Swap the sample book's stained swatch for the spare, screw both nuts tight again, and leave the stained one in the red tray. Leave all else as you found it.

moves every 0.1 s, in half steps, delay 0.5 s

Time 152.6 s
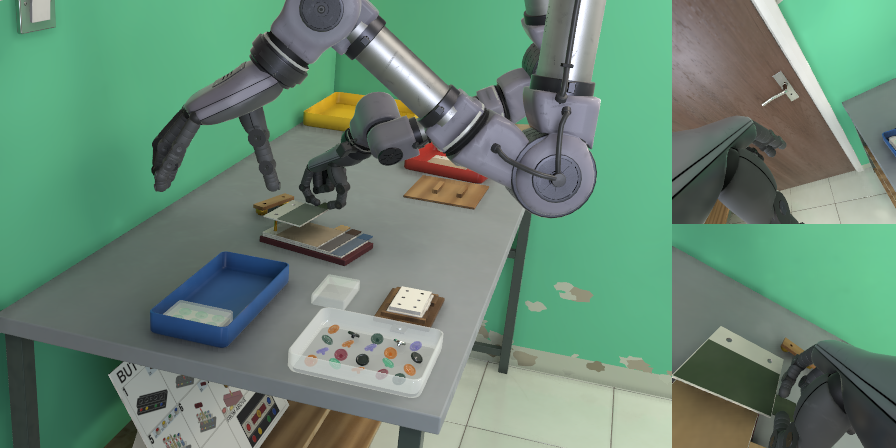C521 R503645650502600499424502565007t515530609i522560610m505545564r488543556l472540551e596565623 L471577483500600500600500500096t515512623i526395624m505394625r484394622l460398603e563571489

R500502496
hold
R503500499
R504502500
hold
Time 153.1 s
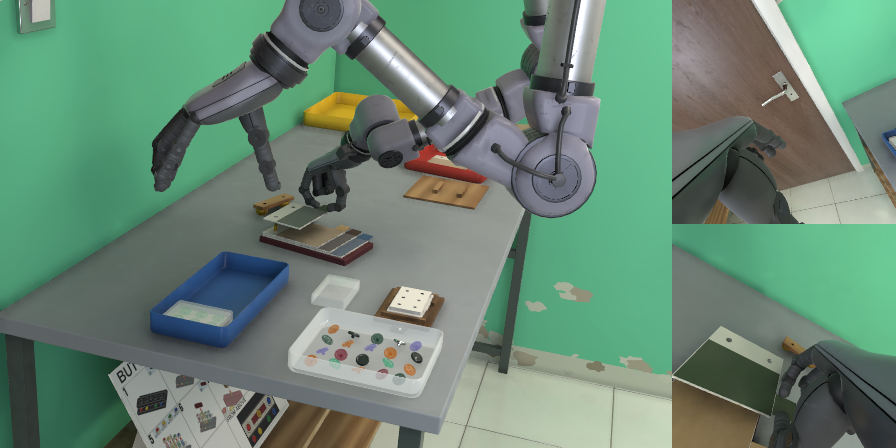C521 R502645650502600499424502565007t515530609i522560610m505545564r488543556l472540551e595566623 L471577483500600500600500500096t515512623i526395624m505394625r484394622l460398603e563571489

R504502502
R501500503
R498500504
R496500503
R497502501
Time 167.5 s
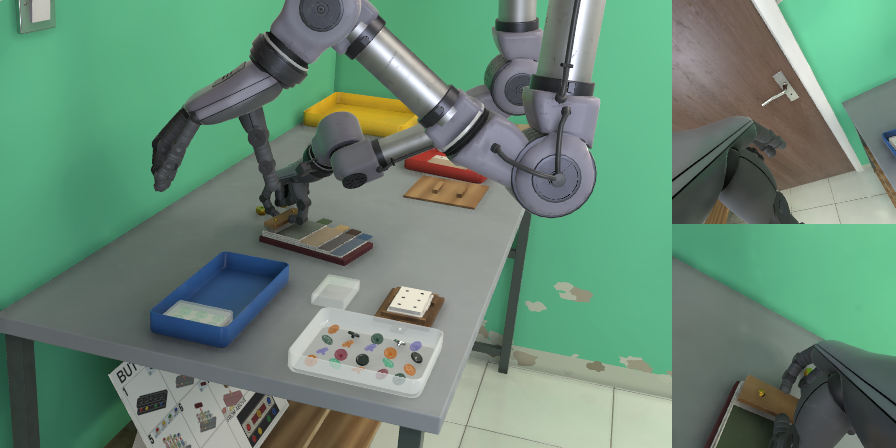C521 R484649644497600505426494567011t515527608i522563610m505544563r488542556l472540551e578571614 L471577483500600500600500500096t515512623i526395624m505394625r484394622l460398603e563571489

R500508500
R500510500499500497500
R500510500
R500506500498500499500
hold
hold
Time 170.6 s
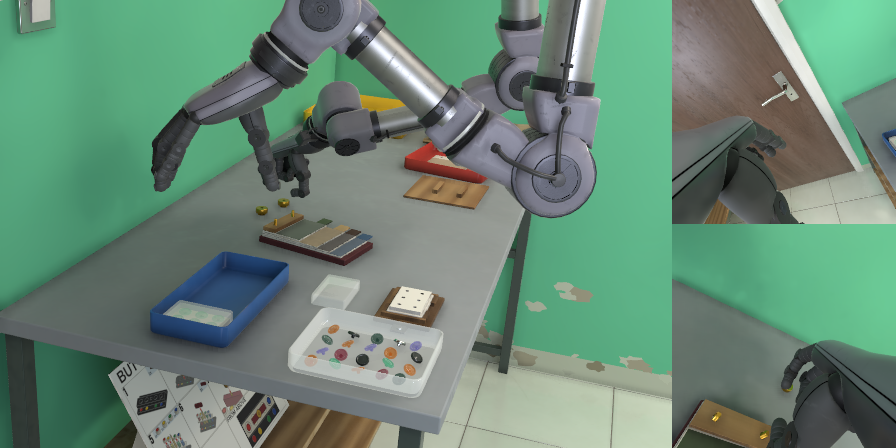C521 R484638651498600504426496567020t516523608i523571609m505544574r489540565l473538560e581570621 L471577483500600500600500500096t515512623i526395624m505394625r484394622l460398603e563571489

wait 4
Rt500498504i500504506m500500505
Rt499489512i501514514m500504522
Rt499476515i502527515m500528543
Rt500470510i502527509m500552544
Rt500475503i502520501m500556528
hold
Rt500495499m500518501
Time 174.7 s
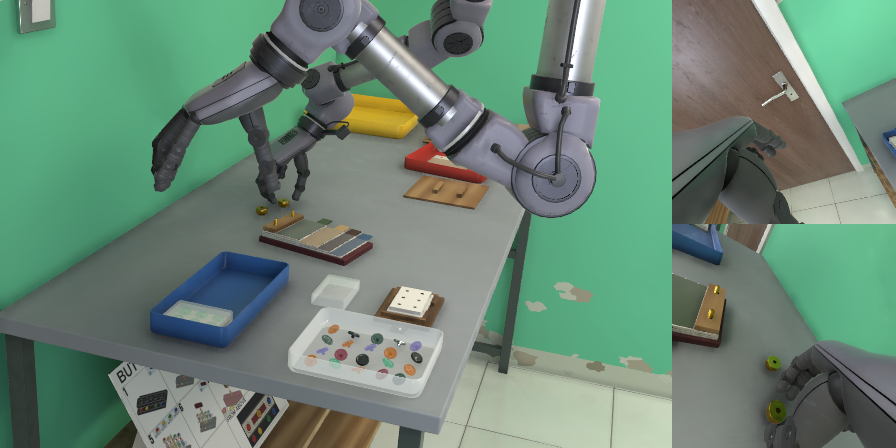C521 R482652684500600500410500457037t515521624i523573625m505573625r489540566l473538559e557556661 L471577483500600500600500500096t515512623i526395624m505394625r484394622l460398603e563571489

Rt500504500i500496500m500495500
Rt500504500i500496500m500495500
Rt500504500i500496500m500495500
Ri500496500m500495500
Rt500503500i500496500m500495500
Rt500503500i500496500m500495500
Rt500503500i500496500m500495500
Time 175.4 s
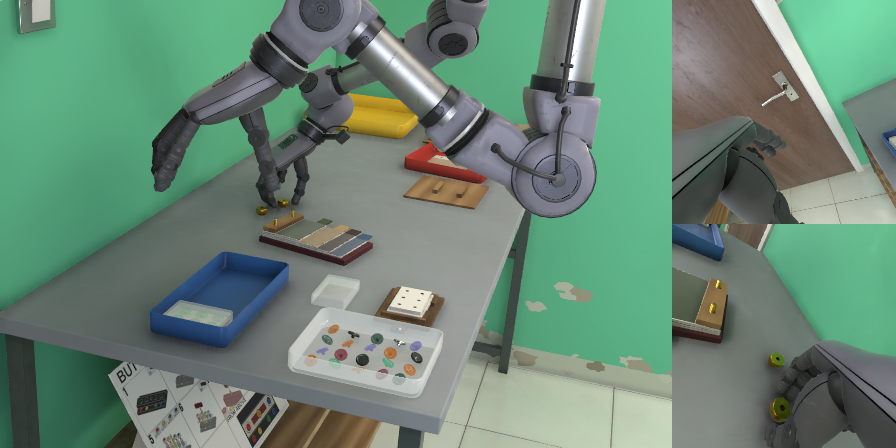C521 R482653684500600500410500457031t515524624i523570625m505569625r489540566l473538559e556556661 L471577483500600500600500500096t515512623i526395624m505394625r484394622l460398603e563571489

Rt500501500i500496500m500499500
Rt500499500i500495500
Rt500503500i500499500m500497499
Rt501510498i500497499m500494498r500500498l500500499
Rt501512497r500500497l500500497
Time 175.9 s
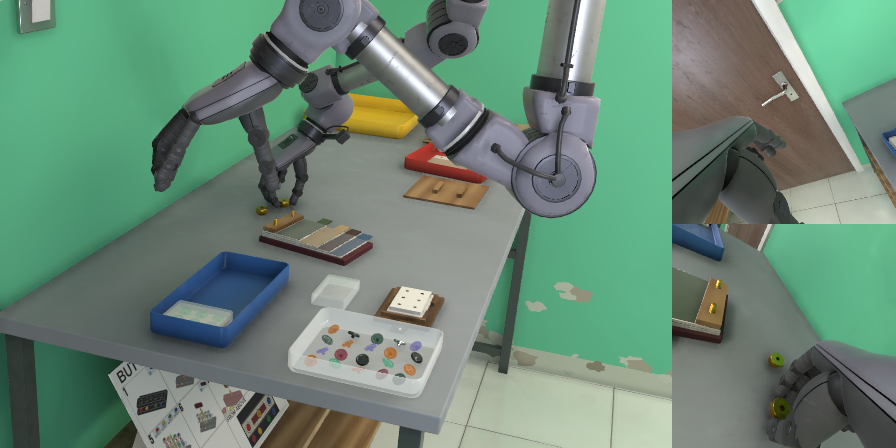C521 R482653684500600500410500457021t515528624i522564625m505563626r489540566l473538559e556556661 L471577483500600500600500500096t515512623i526395624m505394625r484394622l460398603e563571489

Rt501512497i500496499m500494498
R500496500t501512496i500495498r500500497
R498484499t501511497r500500497l500500498
R499470502m500493497l500500498
R499458502r500500497l500500498
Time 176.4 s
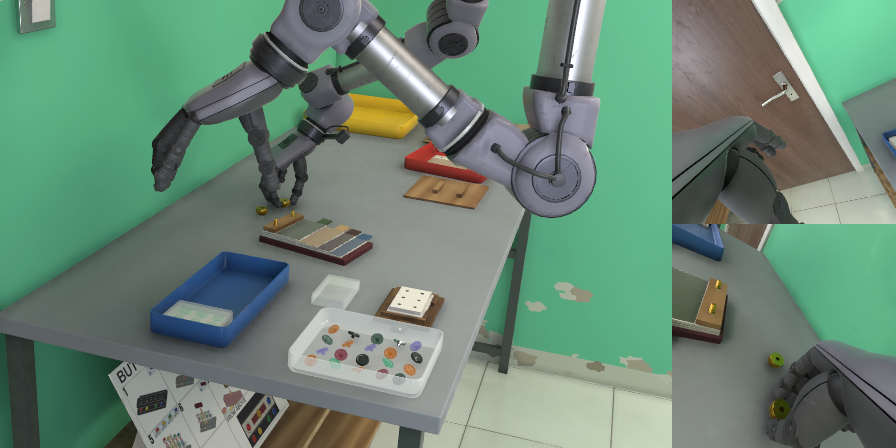C521 R482653685500600500410500457018t515528624i522562625m505561625r489540565l473538559e556556661 L471577483500600500600500500096t515512623i526395624m505394625r484394622l460398603e563571489

R500446491498490499500l500500498
R500434473498474499500r500501497l500501498
R502442456500458500500t501512497l500501498
R504464442500446500500t501514496i500494498m500492496r500501498l500501498
R505486436498440499500t501515496i499493498r500501498l500501498
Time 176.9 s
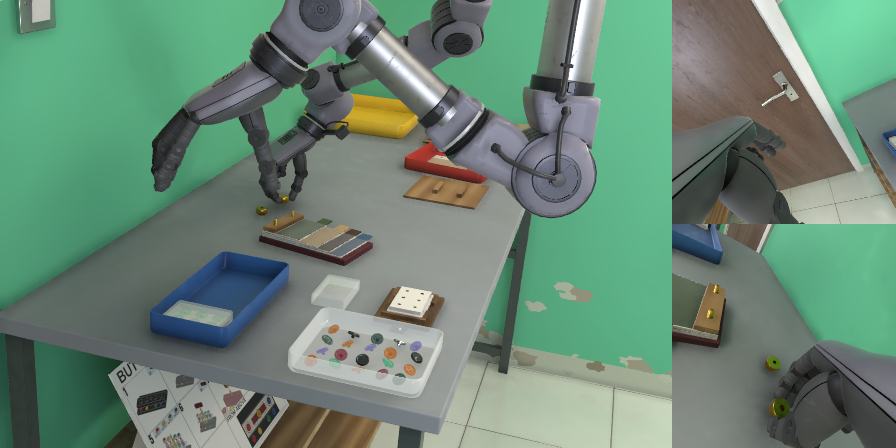C521 R482648685500600500410500457017t515529624i522562625m505561626r489540561l473538555e561554663 L471577483500600500600500500096t515512623i526395624m505394625r484394622l460398603e563571489

R503494432498434499500t501516495m500491496
R502498434498434499500r500501499l500501499
R502500434498436499500r500501499
R502500434498438499500
R502500438498440499500
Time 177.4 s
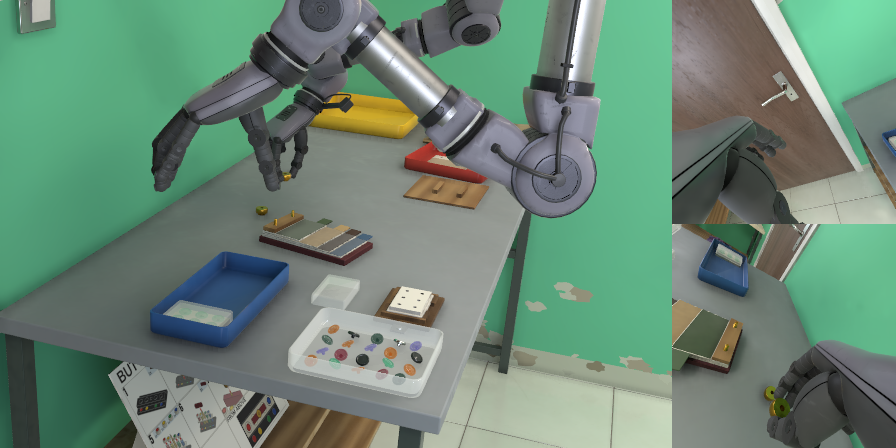C521 R483636675500600501428501431017t515529624i522562625m505561625r488541557l473539552e565552667 L471577483500600500600500500096t515512623i526395624m505394625r484394622l460398603e563571489

R502500447498448499500
R501500458498460499500
R501502471498474499500
R500500487500486500500
hold
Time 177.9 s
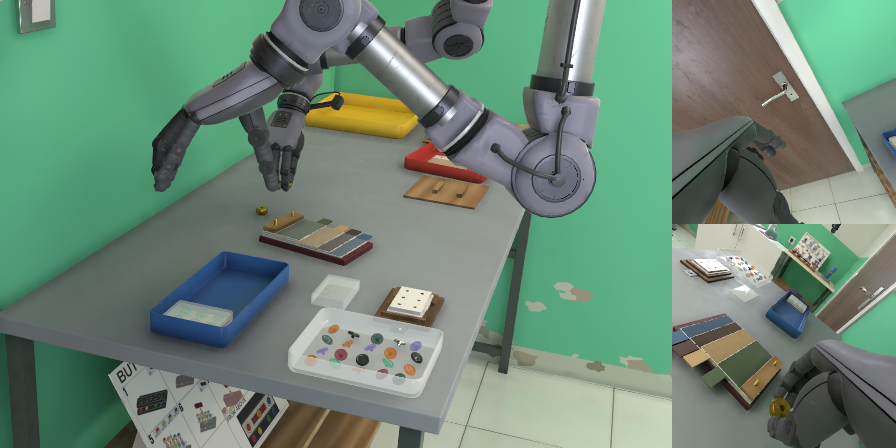C521 R484635658500600500478500403017t515529624i522562625m505561625r488543555l472540551e556558657 L471577483500600500600500500096t515512623i526395624m505394625r484394622l460398603e563571490

R500500500
hold
R507506499
R519518498
R524526496
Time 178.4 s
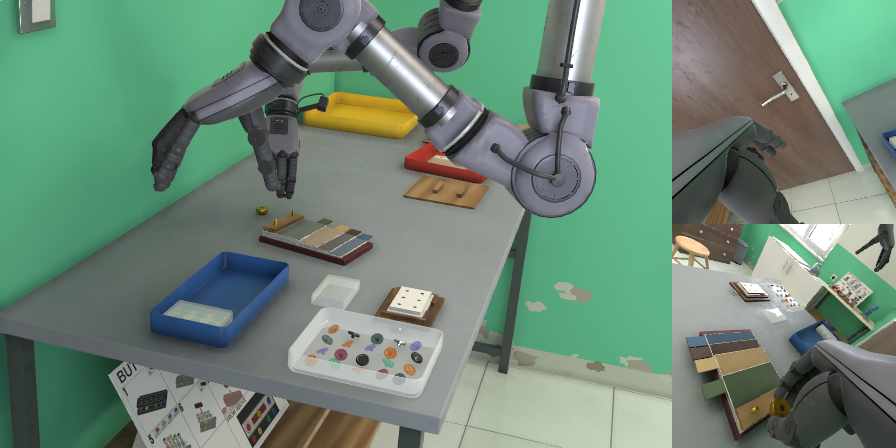C521 R484635650500600500504500400017t515529624i522562625m505561625r488543555l472540551e552561652 L471577483500600500600500500096t515512623i526395624m505394625r484394622l460398603e563571489

R518528495
R508520497
R502512501
R499506502
R497502501
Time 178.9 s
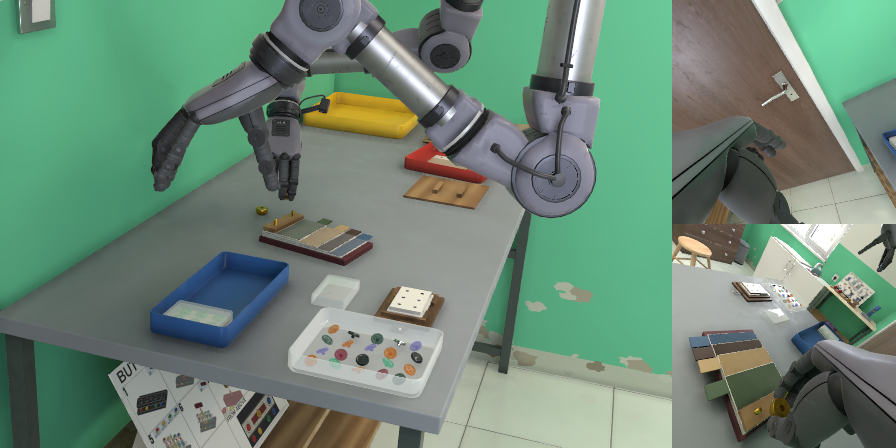C521 R487638650500600500504500400017t515529624i522562625m505561625r488543555l472540551e553561651 L471577483500600500600500500096t515512623i526395624m505394625r484394622l460398603e563571489

hold
R500500500
R501502498
R502502496
R503500499
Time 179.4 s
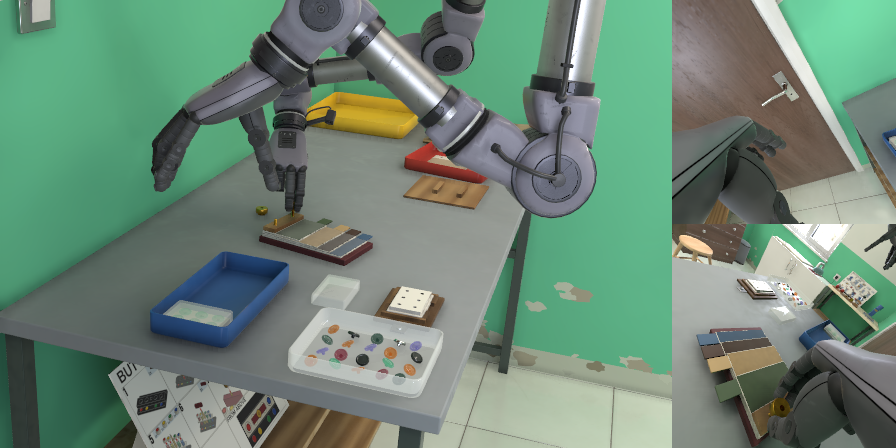C521 R488642650500600500504500400017t515529624i522562625m505561625r488543555l472540551e553562650 L471577483500600500600500500096t515512623i526395624m505394625r484394622l460398603e563571489

R504500502
hold
R501500503
R498500504
hold
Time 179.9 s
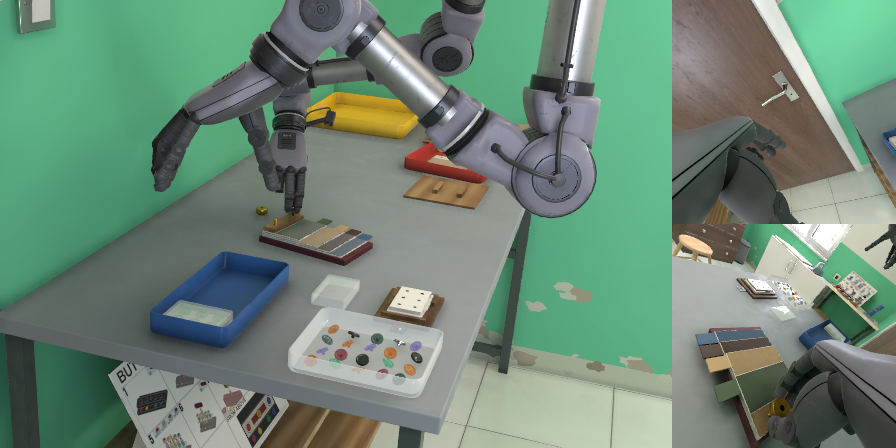C521 R488642649500600500504500400017t515529624i522562625m505561625r488543555l472540551e553562650 L471577483500600500600500500096t515512623i526395624m505394625r484394622l460398603e563571489

R497502501
hold
R498502499
R499502497
hold
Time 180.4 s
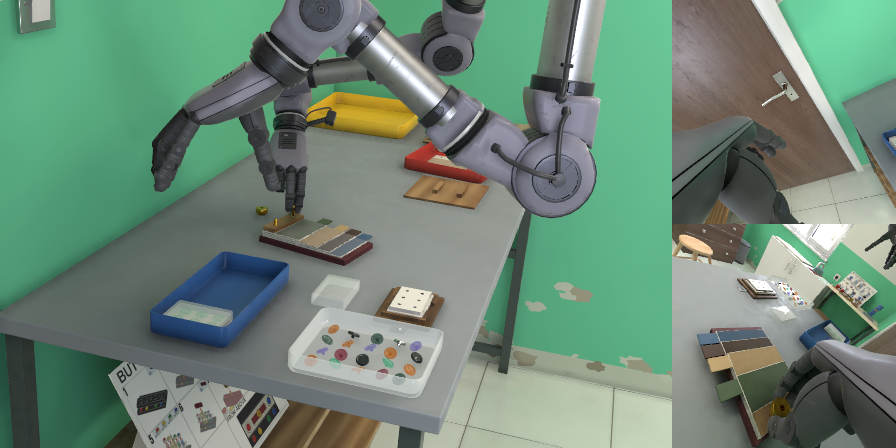C521 R488642650500600500504500400017t515530624i522562625m505561625r488543555l472540551e553562650 L471577483500600500600500500096t515512623i526395624m505394625r484394622l460398603e563571489

R501500498
hold
R502500501
R501502503
R501504503
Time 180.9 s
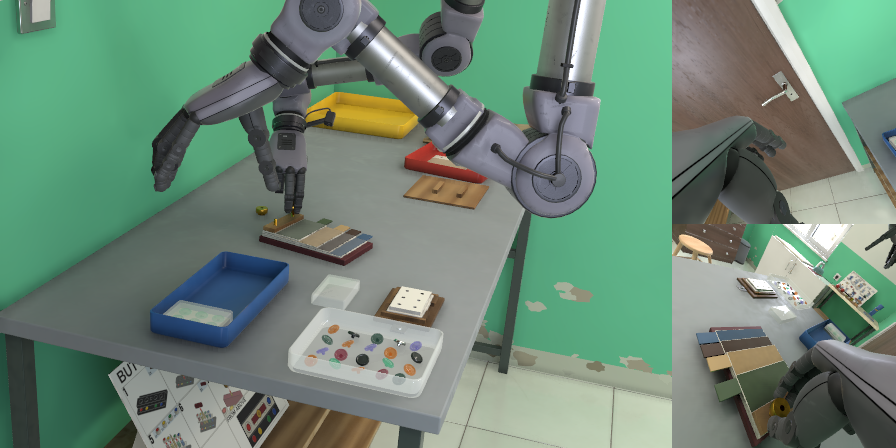C521 R488643649500600500504500400017t515530624i522562625m505561625r488543555l472540551e552562649 L471577483500600500600500500096t515512623i526395624m505394625r484394622l460398603e563571489

R500506500
R500508500
hold
R500502500
hold
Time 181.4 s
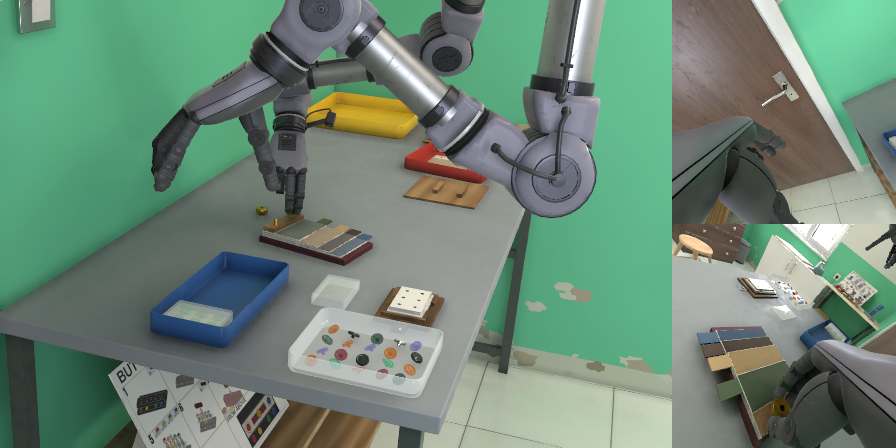C521 R488643649500600500504500400017t515530624i522562625m505561625r488543555l472540551e553562649 L471577483500600500600500500096t515512623i526395624m505394625r484394622l460398603e563571489

hold
R500500500501548498500
R500502500501594498500
R504502500500614500500
R501500498499612502500
R501500498499612502500
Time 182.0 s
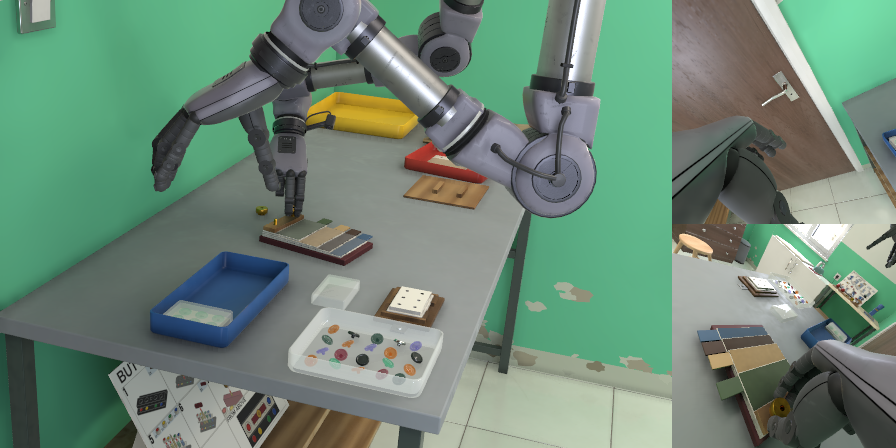C521 R488644649500600500504500400017t515530624i522562625m505561625r488543555l472540551e552562649 L471577483500600500600500500096t515512623i526395624m505394625r484394622l460398603e563571489

R501502498501612503500
R501502498502606501500
R500500496502600501500
R499500497502596501500
R499502497504596502500
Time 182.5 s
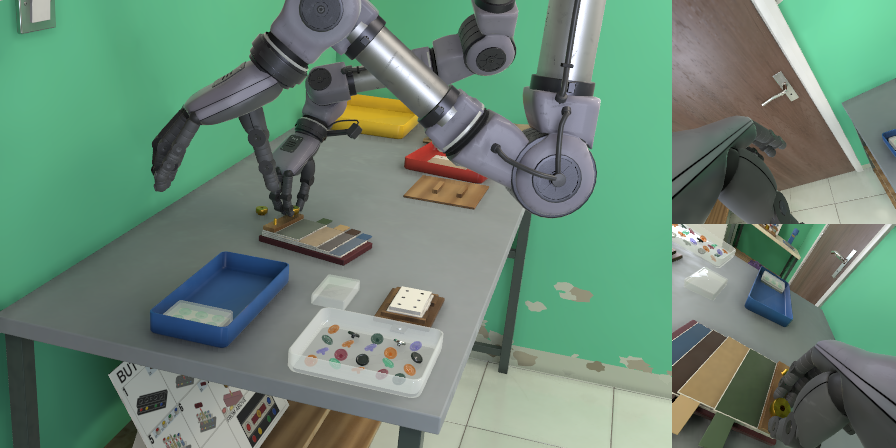C521 R488644649502600500422501437017t514529624i522562625m505561625r488543555l472540551e576561651 L471577483500600500600500500096t515512623i526395624m505394625r484394622l460398603e563571489

R499502497504600502500
R499502497502604501500
R498502499502610501500
R498500499503614499500
R498500499503618499500
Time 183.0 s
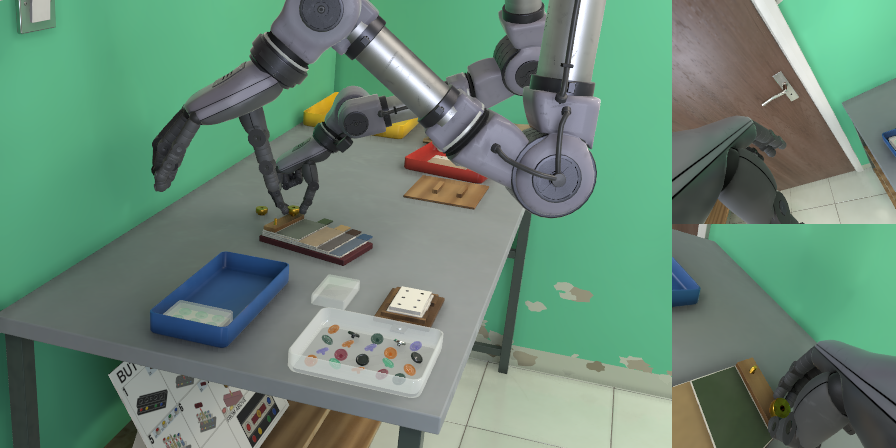C521 R488644650501600499403501523017t514529624i522561625m505561625r488543555l472540551e586567631 L471577483500600500600500500096t515512623i526395624m505394625r484394622l460398603e563571489

R500502500503616499500
R500500500503616499500
R500500500501616498500
R500500500501616498500
R500500500499614497500t503516496i499493498
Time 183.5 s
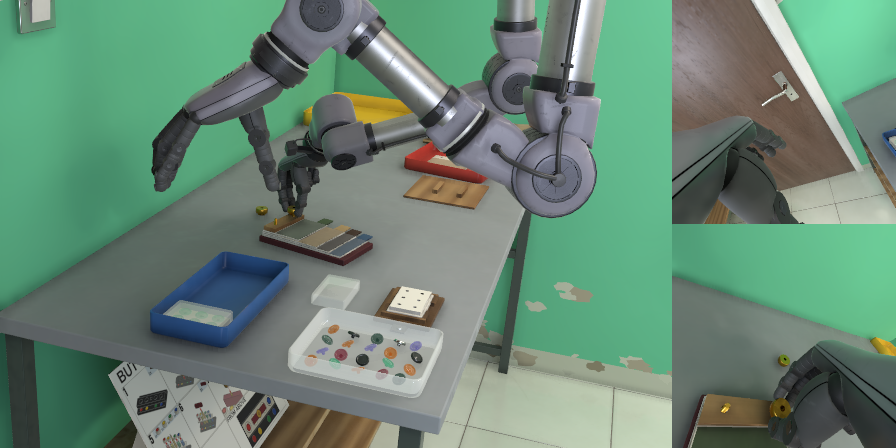C521 R488644650500600499466501594017t514529624i522561625m505561625r488543555l472540551e574571614 L471577483500600500600500500096t515512623i526395624m505394625r484394622l460398603e563571490

R500500500499616497500
R500500500499616497500
R500500500499606497500
R500500500499568497500
hold
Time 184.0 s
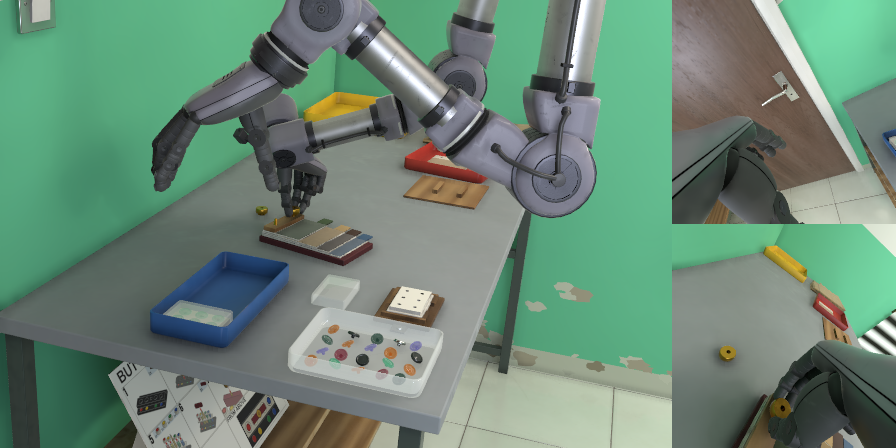C521 R488644650499600500564501577017t514529624i522561625m505561625r488543555l472540551e548570613 L471577483500600500600500500096t515512623i526395624m505394625r484394622l460398603e563571489

hold
Rt502513497i500494498m500493497
R501500498498498499500t501506499i500497499m500497499
R501500498500494500500t499500500i500501500m500500501
R501498498500482500500t499500500m500501500
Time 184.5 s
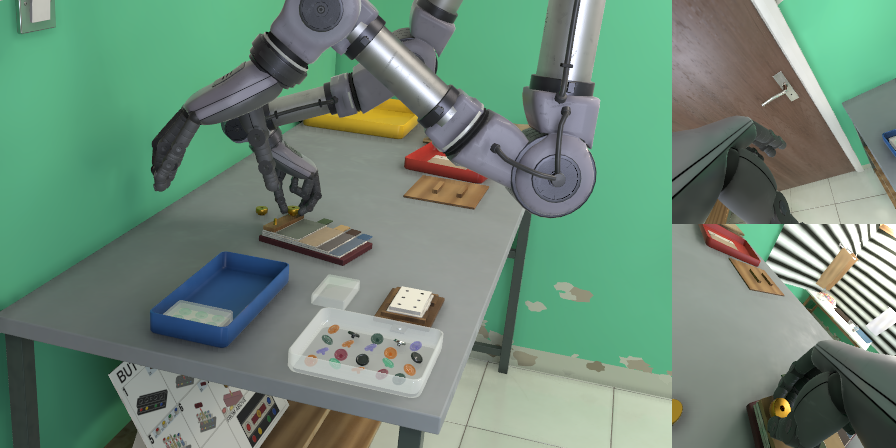C521 R488644650500600500599500517017t515529624i522562625m505561625r488543555l472540551e533565621 L471577484500600500600500500096t515512623i526395624m505394625r484394622l460398603e563571489

R501498498500464500500t500499500i500501500
R500500500500434500500m500501499
R498502499500408500500t500499500i500501500m500502500
R499500497500394500500t500495500i501506500m500506500r500500501l500500501
R501500498500392500500t500493500i501510500m500509500r500499505l500499504
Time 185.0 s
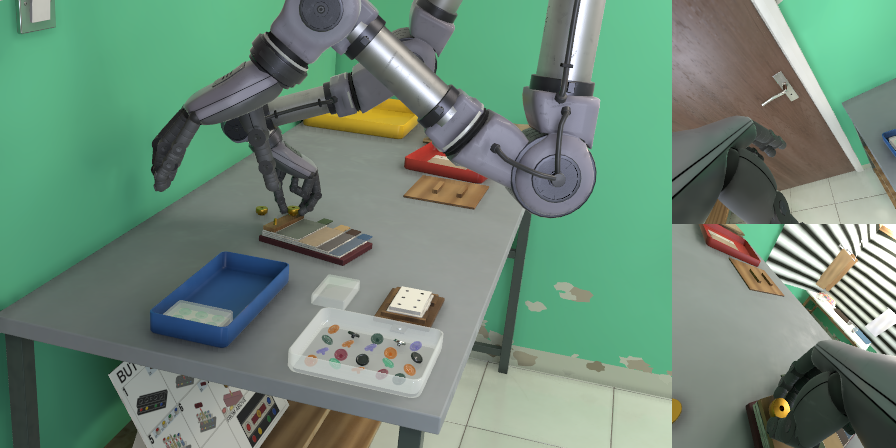C521 R488644650500600500597500523020t515528625i522563625m505562626r488543555l472540551e534566620 L471577483500600500600500500096t515512623i526395624m505394625r484394622l460398603e563571489

R501500498501390503500t500495500i501508500l501497505
R500500500501390503500t500499500i500504500r500499505l501498506
R500500500501388503500r500499505
R500500500501388503500i500499500r500499505l500500503
R502500501499388502500r500499504l500500502
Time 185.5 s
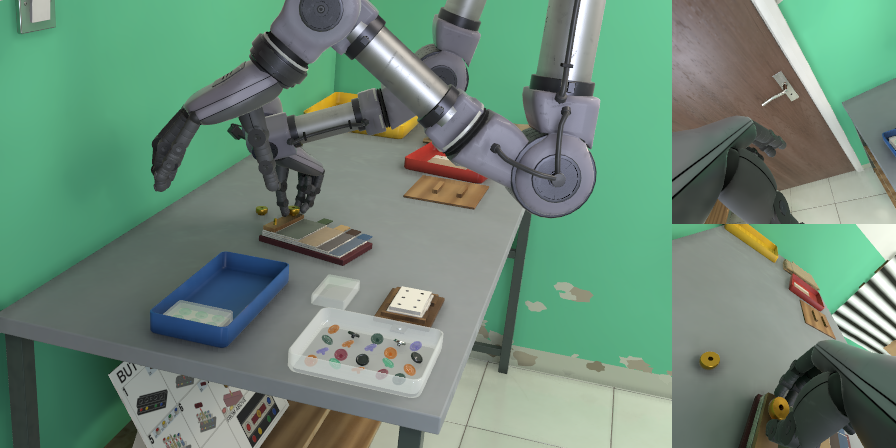C521 R488644650501600499551500586030t515523625i522569625m505568625r488542557l472540552e551571612 L471577483500600500600500500096t515512623i526395624m505394625r484394622l460398603e563571489

R500498500499388502500
R500498500498388504500
R500498500498392504500r500500501
R499498502498394504500
R498498504497400501500
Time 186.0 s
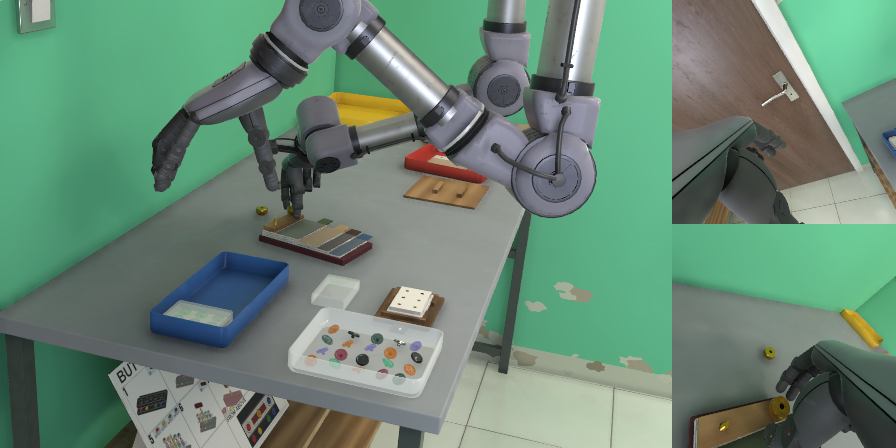C521 R488644649502600500456501590035t515522625i523572625m505572625r489540565l473538559e576571615 L471577483500600500600500500096t515512623i526395624m505394625r484394622l460398603e563571489

R499498502497406501500
R500498500497406501500
R499498502497402501500
R497498501496394500500
R496496500496390500500
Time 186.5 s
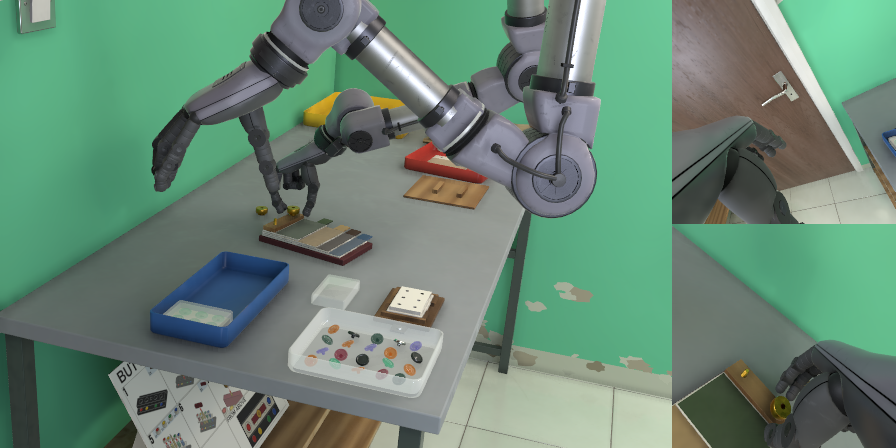C521 R488644650501600501401501514035t515522625i523572625m505572625r489540566l473538559e586567632 L471577483500600500600500500096t515512623i526395624m505394625r484394622l460398603e563571489

R496496500496390500500
R497496501496388498500
R497496501496390498500
R498498499496390498500
R498498499499390497500
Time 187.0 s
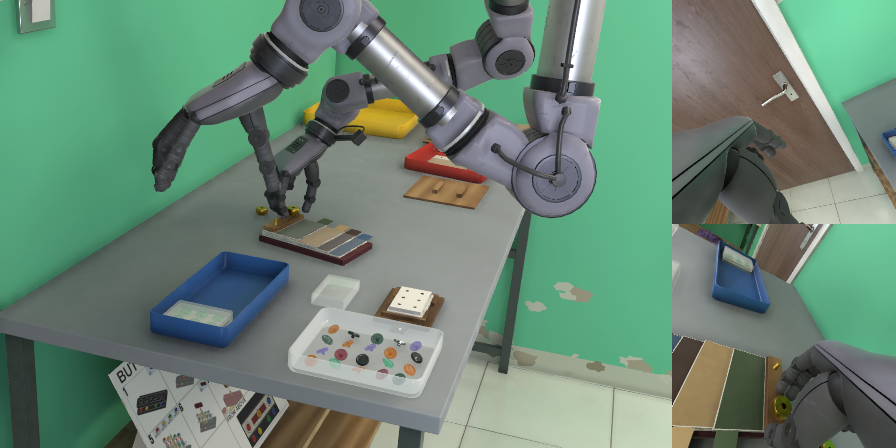C521 R488644650500600501428501431035t515522625i523572625m505572625r489540566l473538559e575561652 L471577484500600500600500500096t515512623i526395624m505394625r484394622l460398603e563571489

R496498498499388497500
R496498498499390497500
R498498499501392498500
R499496497502390496500
R497496496502408496500
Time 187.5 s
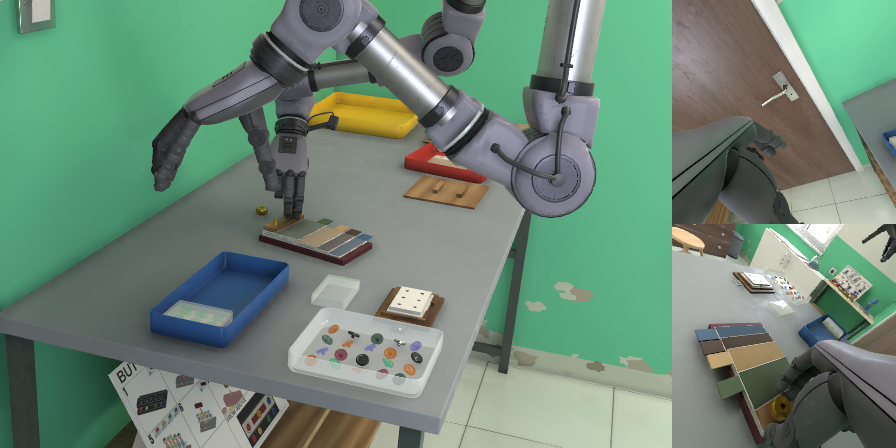C521 R488644650499600500520501402035t515522625i523572625m505572625r489540566l473538559e548562647 L471577484500600500600500500096t515512623i526395624m505394625r484394622l460398603e563571490

R497498496502450496500
hold
hold
hold
R499500502t500504500i500497500m500497500
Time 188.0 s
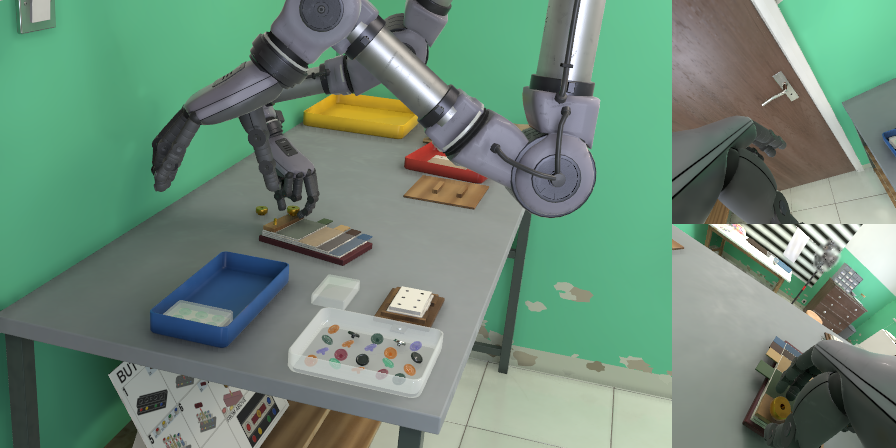C521 R488644650500600499591500459035t515522625i523572625m505572625r489540566l473538559e530562630 L470577483500600500600500500096t515512623i526395624m505394625r484394622l460398603e563571490

Rt500506500i500495500m500495500
Rt500506500m500495500
Rt500506500i500495500m500495500
Rt500505500i500495500m500495500
Rt500505500i500495500m500495500
Rt500501500i500499500m500495500
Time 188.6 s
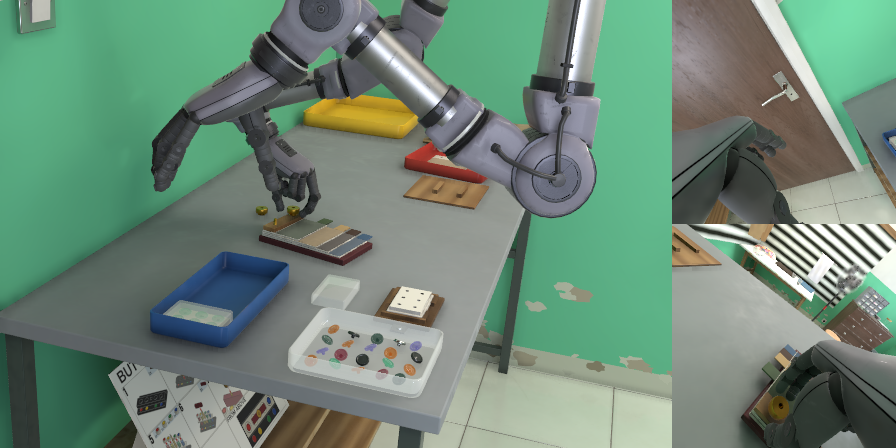C521 R488644650501600500594499465032t515524625i523571625m505571625r489540566l473538559e529562629 L471577483500600500600500500096t515512623i526395624m505394625r484394622l460398603e563571489

Rt501504498i500497499m500498499
Rt501511496i500494498m500496498r500500498l500500498
Rt502517495i499492498m500494497r500500497
Rt501513497i499493499m500495498l500500497
R500500500499508502500i499493498r500500497
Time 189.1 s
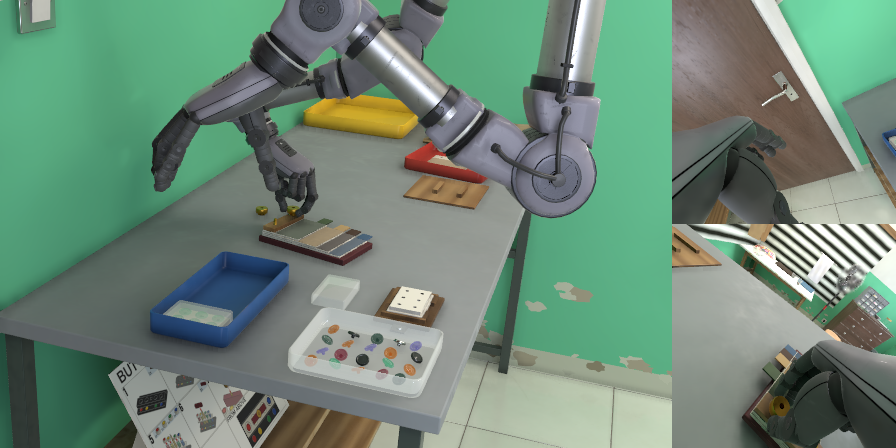C521 R488644650501600500594499465019t515530625i522565626m505563626r489540566l473538559e529562629 L471577483500600500600500500096t515512623i526395624m505394625r484394622l460398603e563571489

R500500500501546503500r500500497l500500498
R502502501502586501500l500500498
R502500501500608500500t502513496m500494498r500500497l500500498
R500500500497612501500t502515495i499492498m500493497l500500498
R501500498497614501500t503516495r500501497l500501498
R501500498499612502500t503517495i499491498m500492497r500501497l500501498
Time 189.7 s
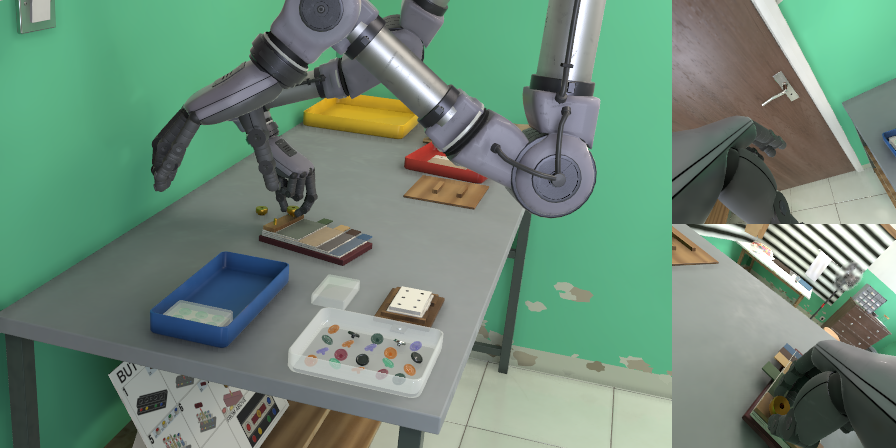C521 R488644650500600500588500453017t514531624i522564625m505563625r489540562l473538556e530562631 L471577483500600500600500500096t515512623i526395624m505394625r484394622l460398603e563571489

R501500498499612502500i499491497l500501498
R501500498499614502500r500501498
R501500498498614504500
R501500498498614504500t502517494m500493497r500502499l500501499
R501500498501612503500
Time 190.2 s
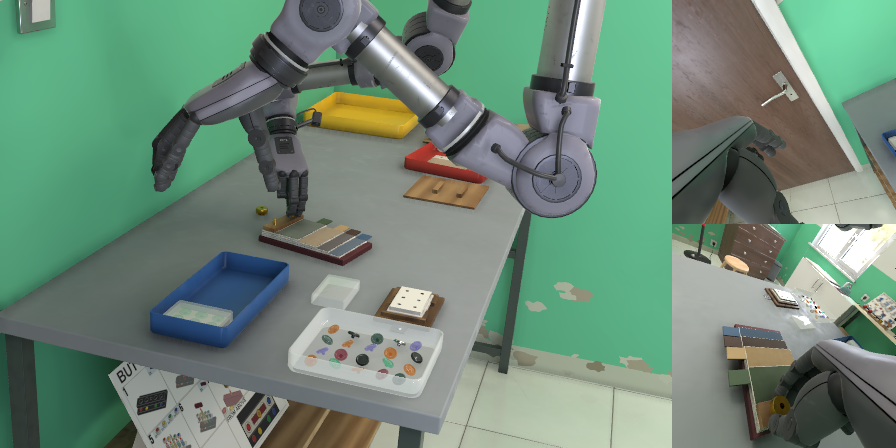C521 R488644650501600501508501400017t515532624i522564626m505563625r488541558l473538553e550562648 L471577484500600500600500500096t515512623i526395624m505394625r484394622l460398603e563571489

R501502498501610503500
R501500498500606504500
R501500498501600503500
R499500497504594502500
R499500497504594502500
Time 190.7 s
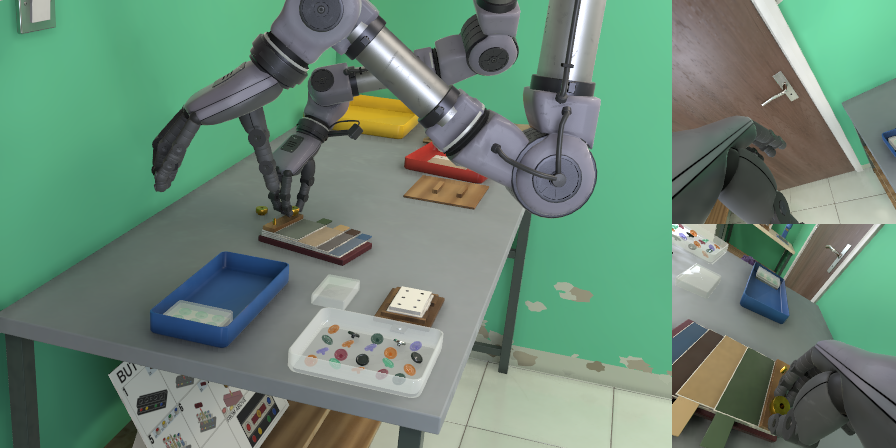C521 R488644650502600500419502441017t515532624i522564625m505563625r488543556l472539551e577562650 L471577484500600500600500500096t515512623i526395624m505394625r484394622l460398603e563571489

R499500497502596501500
R499500497502604501500
R497500496504608500500
R499500497504612500500
R498500499503612499500
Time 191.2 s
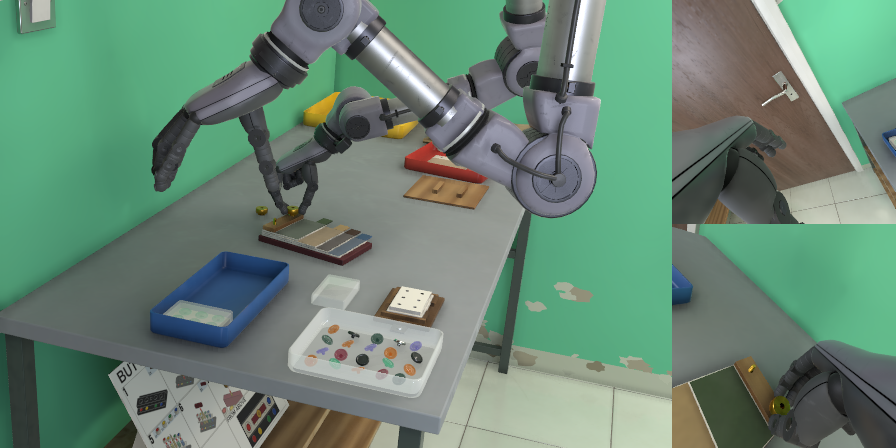C521 R488644650501600499403501526017t514532624i522564625m505563625r488543556l472540551e586567630 L471577483500600500600500500096t515512623i526395624m505394625r484394622l460398603e563571489

R498500499503614499500
R498500499503614499500
R500500500501614498500
R500500500501614498500
R500500500501614498500
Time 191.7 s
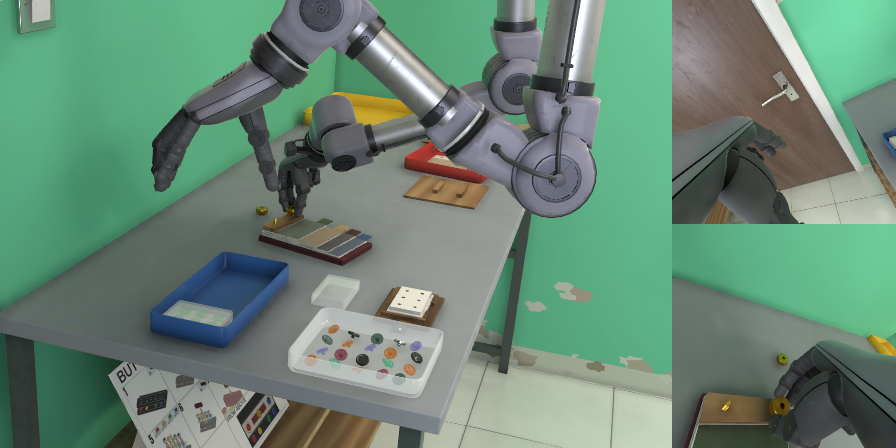C521 R488644650500600499468501595017t514532624i522564625m505563625r488543556l472540551e573571614 L471577483500600500600500500096t515512623i526395624m505394625r484394622l460398603e563571490

R501500498499614497500
R503500499499614497500
R503500499499602497500
R503500499499566497500
hold
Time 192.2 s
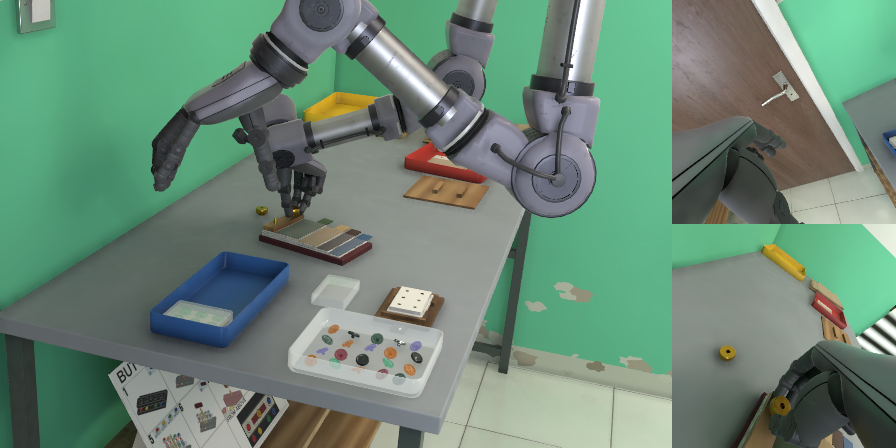C521 R488644650499600500565501576017t514532624i522564625m505563625r488543556l472540551e547570613 L471577483500600500600500500096t515512623i526395624m505394625r484394622l460398603e563571489

hold
R501500498498500499500t504517495l500501500
hold
hold
R500498500500498500500t502512496i499494498m500495498
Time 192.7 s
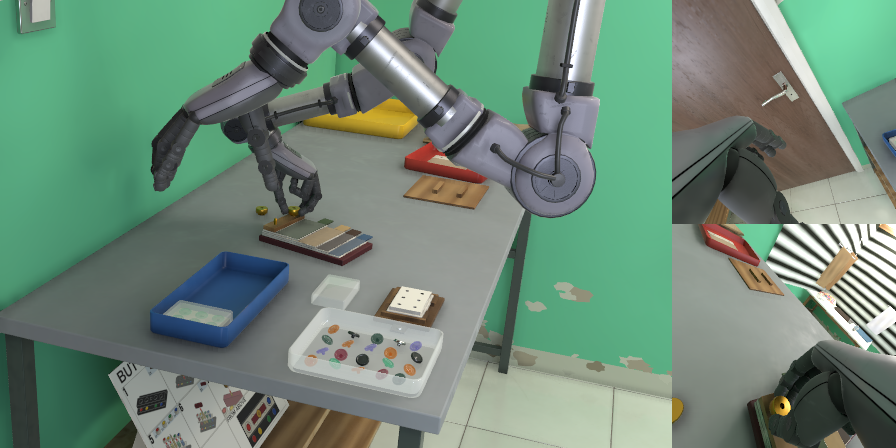C521 R488644650500600501599500517017t514532624i522564625m505563625r488543556l472540551e533565620 L471577484500600500600500500096t515512623i526395624m505394625r484394622l460398603e563571489

R500498500500494500500t500503499i500498499m500499499
R500498500500482500500t499500500i500501500m500501500
R500496500500464500500t499499500
R500498500500434500500m500501500
R501500498500406500500t500499500i500501500m500501500
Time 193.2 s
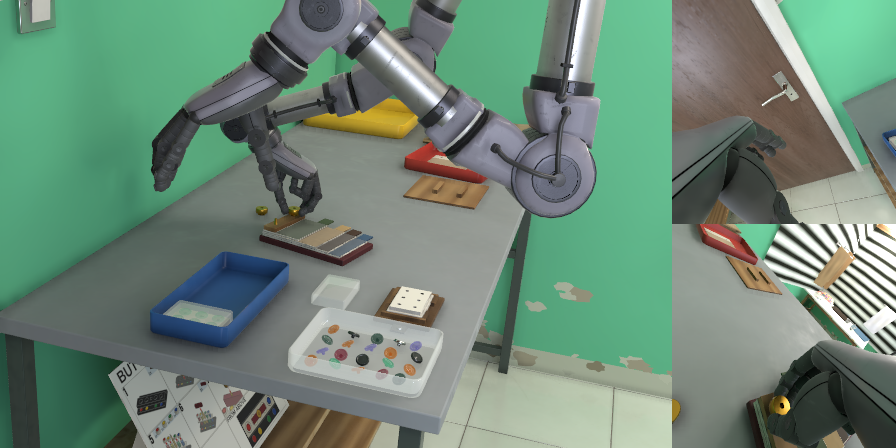C521 R488644650500600500599500517017t516532624i522564625m505563625r488543556l472540551e533565620 L471577483500600500600500500096t515512623i526395624m505394625r484394622l460398603e563571489

R501500498500394500500t500497500i500503500m500503500
R501500498502392501500t500492500i501508500m500508500r500498503l500498503
R500500500502390501500i501506500m500506500r500499505l501498505
R500502500502390501500t500495500i500503500r500499505l501498506
R501502498499390502500r500499506l500499505
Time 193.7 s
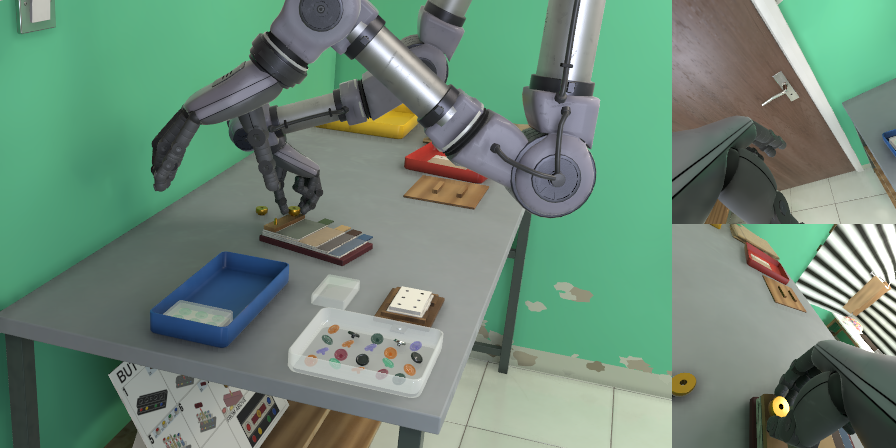C521 R488644650500600499580500559021t515529624i522566625m505565625r488543556l472540551e541569615 L470577483500600500600500500096t515512623i526395624m505394625r484394622l460398603e563571489

R503500499499392502500r500499505l500499504
R502498501499388502500r500499504
R502500501499388502500r500499503
R500500500498390504500
R500498500498390504500
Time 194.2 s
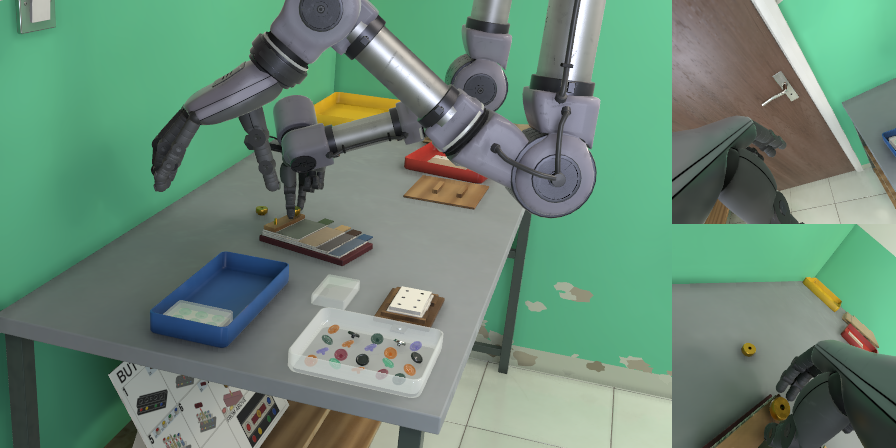C521 R488644649501600500494500600035t515522624i523572625m505572625r488542561l473538557e566572611 L471577483500600500600500500096t515512623i526395624m505394625r484394622l460398603e563571489

R501498503498394504500
R499498502497400501500
R499498502497406501500
R497498501497404501500
R499498502497404501500
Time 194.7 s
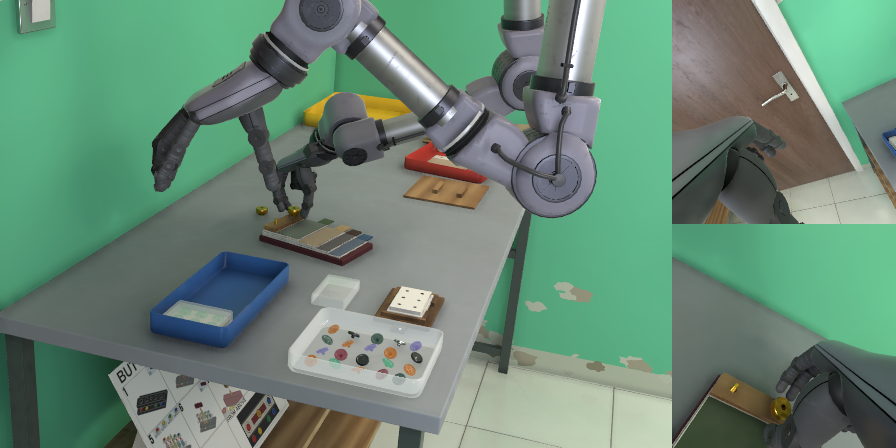C521 R489644649501600501413501549035t515522624i523572625m505572625r489540566l473537559e585569624 L471577483500600500600500500096t515512623i526395624m505394625r484394622l460398603e563571489

R499498502496396498500
R499498502496392498500
R496496500496388500500
R498496499496388498500
R497496501496390498500
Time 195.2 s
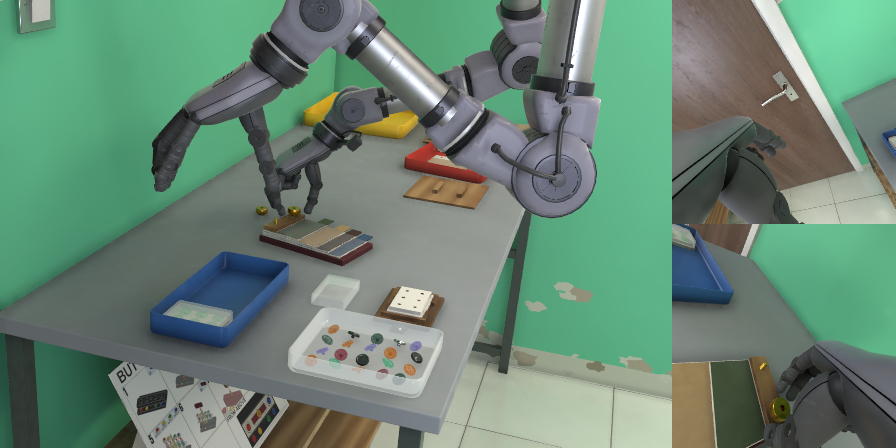C521 R489644649500600502407501463035t515522624i523572625m505572625r489540566l473537559e583563645 L471577483500600500600500500096t515512623i526395624m505394625r484394622l460398603e563571489

R498498499497390496500
R496498498497388496500
R496498498499392497500
R498498499499388497500
R499498497502388496500
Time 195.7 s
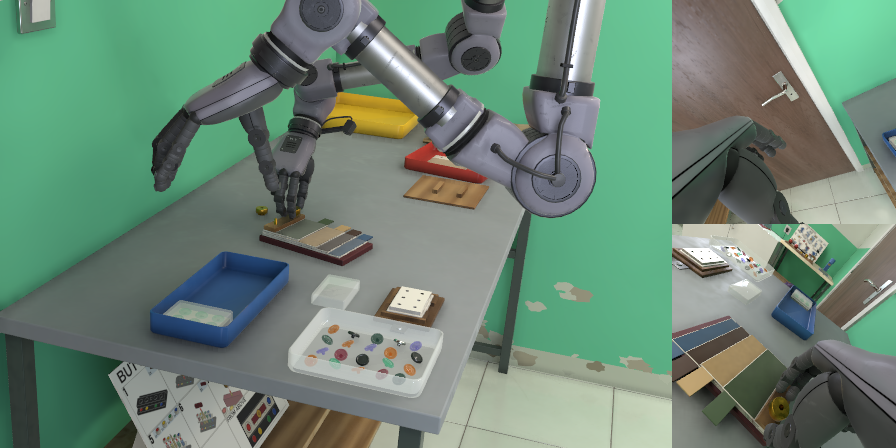C521 R489644650499600501479501402035t515522624i523572625m505572625r489540566l473537559e560562652 L471577484500600500600500500096t515512623i526395624m505394625r484394622l460398603e563571490

R499498497502388496500
R499498497502410496500
R498498499502452496500
R500498500
R500498500501498498500
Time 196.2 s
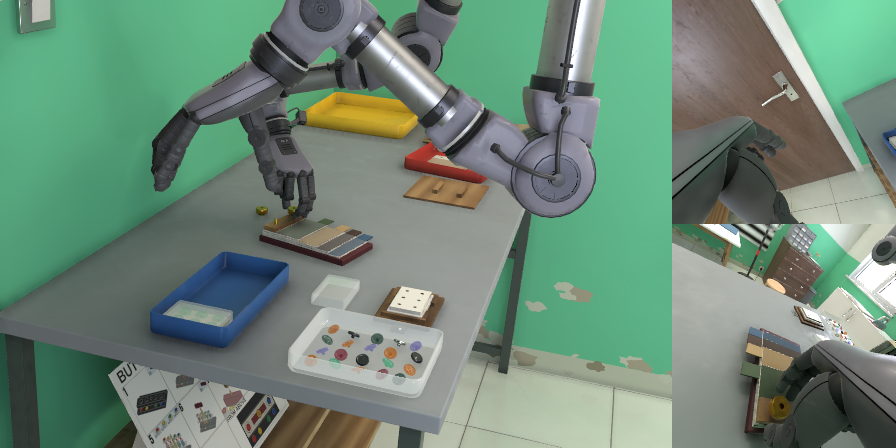C521 R488644650499600500572501430035t515522624i523572625m505572625r489540566l473537559e535562637 L470577484500600500600500500096t515512623i526395624m505394625r484394622l460398603e563571490

hold
hold
R499502502t500504500i500497500m500497500
R501504503502500501500t500505500i500495500m500495500
Rt500505500
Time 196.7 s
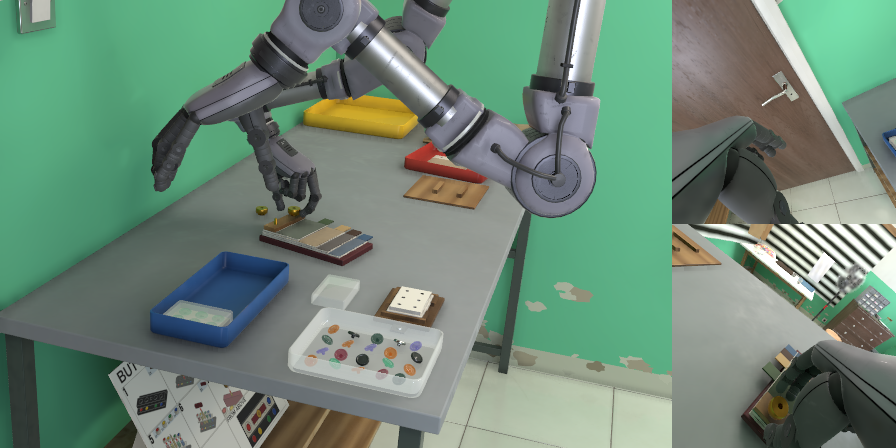C521 R488644650500600500594500465035t515522624i523572625m505572625r489540566l473537559e530563629 L471577483500600500600500500096t515512623i526395624m505394625r484394622l460398603e563571489

Rt500505500i500495500m500495500
Rt500505500i500495500m500495500
Ri500495500
Rt500504500i500498500m500495500
Rt500502499m500499499
